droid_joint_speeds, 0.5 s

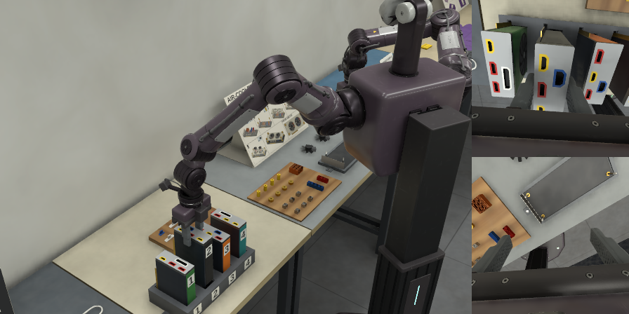R joints 112 36 -115 104 -74 14 156, 475 -159 238, 0 0 -100, 0 -100 0, 110. L joints 29 137 -89 109 -33 25 -76, 87 627 201, 0 0 -100, 47 -88 0, 40. Torso joints 846. Base. Camera -1051 1032 1221, 77 -36 -53, -42 -91 0

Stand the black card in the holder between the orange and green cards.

[0.00, 0.00, 0.00, 0.00, 0.00, 0.00, 0.00, 0.00, 0.01, -0.06, -0.04, 0.00, 0.03, -0.06, 0.01, 0.73, 0.000, 0.000, 0.000, 0.000]
